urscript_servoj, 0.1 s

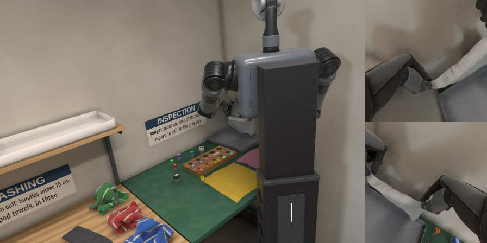R joints 27 12 -57 86 -22 -94 109, 570 -32 162, 29 0 -96, 68 -71 21, 0, tips 16 39 124, 24 53 125, 6 45 63, -14 43 56. L joints 40 13 -21 61 49 -47 -40, 727 81 149, 24 -8 -97, -60 77 -21, 0, tips 15 -33 124, 24 -48 124, 6 -44 68, -13 -42 61. Torso joints 789. Base. Camera -1007 341 770, 94 4 -34, -1 -99 -13
servoj([0.4699, 0.2049, -1.0026, 1.5071, -0.3764, -1.6434, 1.9069]) # right
rq_move(255) # right
set_thumb([0.016, 0.039, 0.124]) # right
set_index([0.024, 0.053, 0.125]) # right
set_middle([0.006, 0.045, 0.063]) # right
set_ring([-0.014, 0.043, 0.056]) # right
servoj([0.6914, 0.2333, -0.3719, 1.0563, 0.8623, -0.8263, -0.7054]) # left
rq_move(255) # left
set_thumb([0.015, -0.033, 0.124]) # left
set_index([0.024, -0.048, 0.124]) # left
set_middle([0.006, -0.044, 0.068]) # left
set_ring([-0.013, -0.042, 0.061]) # left
set_torso([0.789])
set_base([0.000, 0.000, 0.0000])

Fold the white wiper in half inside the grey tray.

servoj([0.4583, 0.1838, -1.0234, 1.4753, -0.3906, -1.6289, 1.9336]) # right
set_thumb([0.017, 0.047, 0.121]) # right
set_index([0.023, 0.044, 0.122]) # right
set_ring([-0.013, 0.042, 0.057]) # right
servoj([0.6671, 0.2368, -0.3712, 1.0481, 0.8782, -0.8052, -0.7376]) # left
set_thumb([0.018, -0.042, 0.122]) # left
set_index([0.024, -0.044, 0.122]) # left
set_base([0.000, 0.000, 0.0004])
